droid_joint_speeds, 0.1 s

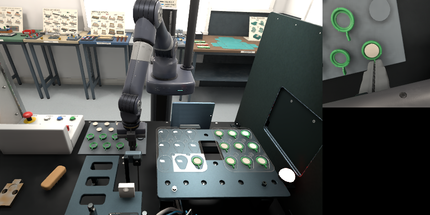R joints 17 61 78 0 41 -20, 541 -149 34, 0 0 -100, -5 100 0, 1. Torso joints 573. Base. Camera 1140 -66 646, -83 4 -56, 3 100 4

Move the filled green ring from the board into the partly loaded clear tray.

[-0.03, -0.20, 0.03, 0.00, 0.17, 0.03, 1.00, 0.001, 0.000, 0.000, 0.00]
